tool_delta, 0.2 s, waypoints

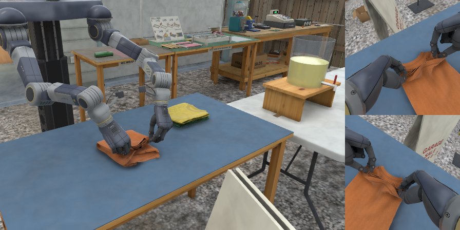R -170 578 970, 1 90 43, 75 28 -60, 0, tips 17 43 122, 22 55 125, 6 53 123, -10 43 56, -22 42 51. L -68 578 1064, -42 91 2, -55 -27 79, 0, tips 16 -45 121, 24 -56 125, 6 -56 124, -10 -43 56, -22 -42 51. Base. Camera 639, 1 41 91, 100 -3 0

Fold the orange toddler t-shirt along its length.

R495511511502501500500t501524488i499484493m499490495r500500500l501499500 L495489512498501499500t502480490i497513494m500511494r500500500l501501501 B500500500
